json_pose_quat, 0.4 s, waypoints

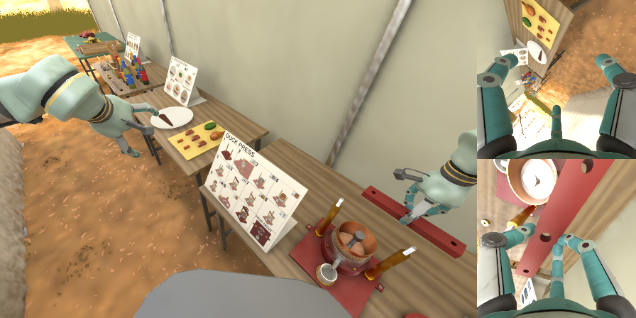R 425 -445 274, 0 0 -100, 66 -75 0, 23, tips 0 -44 146, 5 5 146, -5 6 144. L 509 341 443, 64 18 -74, -71 -22 -67, 130, tips 0 74 147, 63 -36 147, -63 -36 147. Base. Head 6 44. Camera 108 6 740, 72 7 -69, 10 -100 0
{"right": {"position": [0.425, -0.445, 0.274], "rotation": [0.001, 0.937, 0.351, 0.002], "gripper": 0.023, "thumb": [0.000, -0.044, 0.146], "index": [0.005, 0.005, 0.146], "middle": [-0.005, 0.006, 0.144]}, "left": {"position": [0.509, 0.341, 0.443], "rotation": [0.283, -0.748, 0.559, -0.219], "gripper": 0.130, "thumb": [0.000, 0.074, 0.147], "index": [0.063, -0.036, 0.147], "middle": [-0.063, -0.036, 0.147]}, "base": [0.000, 0.000, 0.000], "head": [0.099, 0.764]}

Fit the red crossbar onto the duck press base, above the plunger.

{"right": {"position": [0.437, -0.380, 0.312], "rotation": [0.000, 0.921, 0.390, -0.001], "gripper": 0.028, "thumb": [0.000, -0.014, 0.136], "index": [-0.022, -0.019, 0.120], "middle": [0.020, -0.011, 0.120]}, "left": {"rotation": [0.275, -0.748, 0.562, -0.221], "gripper": 0.131, "middle": [-0.063, -0.037, 0.147]}, "base": [0.000, 0.000, 0.001], "head": [0.098, 0.764]}
